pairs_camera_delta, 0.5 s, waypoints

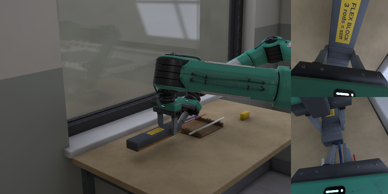R 129 112 1614, -52 76 -38, -73 -17 66, 20. L 88 132 1550, 3 96 28, -73 -17 66, 58. Base. Camera 626, -3 -96 -28

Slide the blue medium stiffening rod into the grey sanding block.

R: position x=+113 y=-33 z=+117 rotation rx=+0.5 ry=+0.2 rz=+0.1 | L: position x=+0 y=-1 z=+0 rotation rx=-0.2 ry=-0.1 rz=+0.2 grip=-10
